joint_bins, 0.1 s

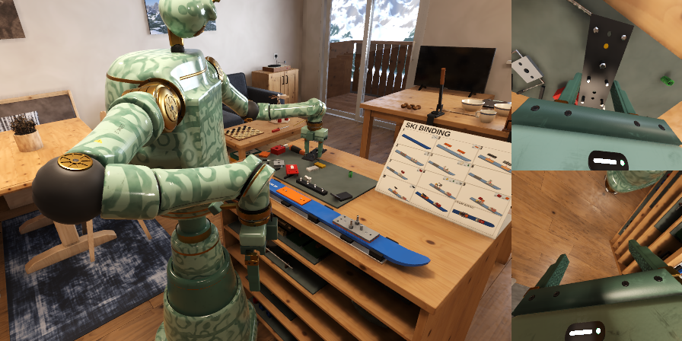R joints 11 88 -29 134 100 -90 73, 282 -371 175, 1 0 -100, -1 100 0, 110. L joints 27 46 -17 82 88 -118 -75, 445 451 87, 0 0 -100, 87 -50 0, 53. Torso joints 439. Base. Camera 357 -881 653, -12 89 -44, 99 12 -4

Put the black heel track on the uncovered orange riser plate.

128 128 128 128 128 128 128 255 127 127 126 134 129 126 144 100 128 128 128 128
